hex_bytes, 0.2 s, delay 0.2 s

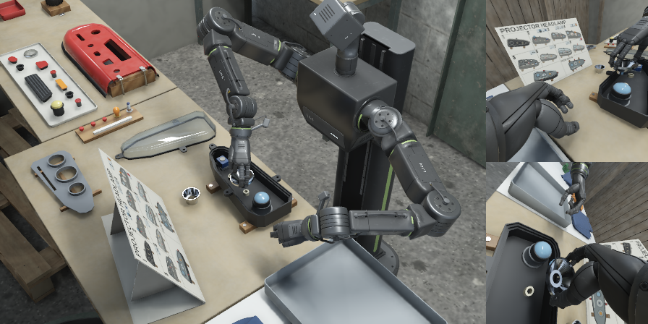R -32 1185 1257, -12 99 -2, 6 -1 -100, 64, tips 12 3 105, 20 80 105, 5 81 106, -8 36 47, -18 35 43. L 87 1191 1039, -5 84 54, 100 0 10, 24, tips 13 -21 105, 20 -58 106, 5 -57 105, -8 -34 55, -18 -32 50. Base. Camera 1311, -2 67 74, 100 3 0

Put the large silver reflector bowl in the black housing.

8297FC8C37E580C7F56168008008008008008008008008008008008008008008007FB7FA801800800800B37800800800800800800800800800800800800800800800800800800
